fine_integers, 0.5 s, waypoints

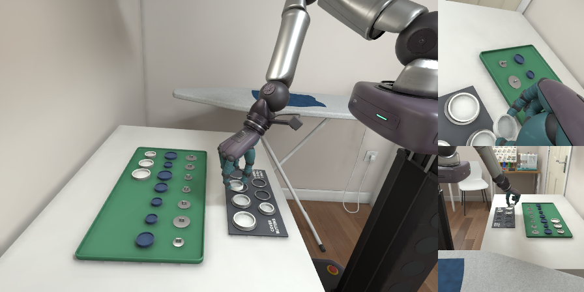R 431 50 77, -4 7 -100, 82 57 1, 20, tips 15 22 124, 15 69 125, 7 45 63, -10 43 56, -22 42 51. Camera 492 576 433, -2 -90 -44, -100 -2 8
43118,4953,7749,-14230,-27245,-652,2007,1522,2169,12427,1511,6864,12522,652,4488,6264,-1011,4331,5569,-2179,4158,5129

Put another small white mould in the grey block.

34905,502,6680,-14585,-26781,-842,475,1602,3030,12293,1670,5973,12313,653,4491,6256,-1025,4363,5542,-2095,4059,5202
